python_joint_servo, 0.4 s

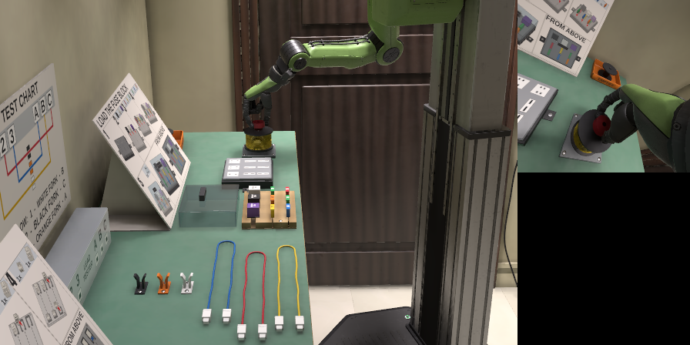R joints -22 27 121 -68 45, 363 -306 893, 0 0 -100, 88 -47 0, 9, tips -1 30 125, 30 62 125, 6 45 69, -10 42 62. Torso joints 835. Base. Camera 768 1626 1527, -19 -91 -37, -98 21 -2
arm.servo_j([-0.383, 0.477, 2.106, -1.195, 0.787])
arm.gripper.move(0.009)
arm.move_thumb(-0.001, 0.030, 0.125)
arm.move_index(0.030, 0.062, 0.125)
arm.move_middle(0.006, 0.045, 0.069)
arm.move_ring(-0.010, 0.042, 0.062)
torso.move(0.835)
base.move(0.000, 0.000, 0.000)

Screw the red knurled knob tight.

arm.servo_j([-0.380, 0.472, 2.106, -1.199, 0.783])
arm.gripper.move(0.002)
arm.move_thumb(0.016, 0.036, 0.122)
arm.move_index(0.018, 0.057, 0.122)
arm.move_ring(-0.010, 0.042, 0.061)
